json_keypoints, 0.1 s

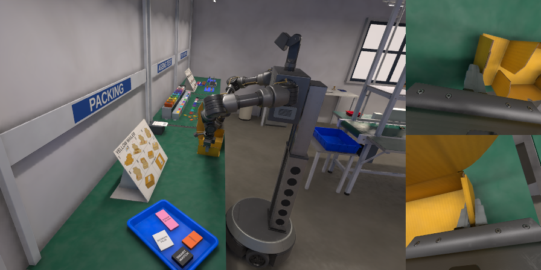R 515 -187 36, 47 2 -88, 6 -100 1, 8. L 471 143 55, 6 -27 -96, 5 -96 27, 0. Base. Camera 254 1450 774, 17 -89 -42, -97 -23 8
{"right": {"points": [458.7, -189.8, 141.5, 514.5, -172.7, 35.7, 516.2, -201.1, 35.8]}, "left": {"points": [463.8, 175.8, 170.4, 471.6, 133.6, 57.8, 470.6, 152.8, 52.4]}, "base": [0.0, 0.0, 0.000]}

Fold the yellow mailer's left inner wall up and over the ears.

{"right": {"points": [458.9, -185.9, 141.1, 514.5, -169.2, 35.2, 516.1, -196.0, 35.3]}, "left": {"points": [452.2, 144.4, 193.8, 471.4, 104.0, 79.1, 468.9, 158.6, 72.6]}, "base": [0.1, 0.0, 0.000]}
